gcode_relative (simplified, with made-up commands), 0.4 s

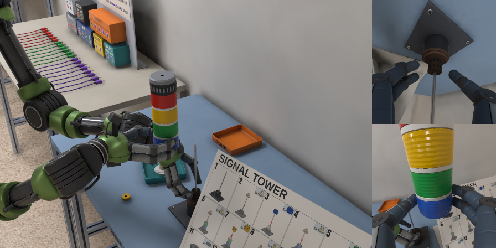R 596 -234 341, 93 36 -9, 36 -93 1, 49, tips 0 -33 145, 12 34 146, -12 34 146. L 653 -83 93, 48 -27 -83, 49 87 0, 49, tips 0 34 145, 12 -33 147, -12 -32 147. Base. Camera 653 -1173 923, -1 87 -50, 100 -1 -3

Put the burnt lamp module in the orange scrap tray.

T1 G91 G1 X0.0 Y0.0 Z0.0 A0.0 B0.0 C0.0 S34.8
T2 G91 G1 X5.5 Y-3.5 Z-9.8 A0.0 B0.0 C0.0 S34.2
T2 M100 (thumb) 0.0 -5.5 0.1
T2 M100 (index) 0.0 5.3 0.1
T2 M100 (middle) 0.0 5.3 0.1
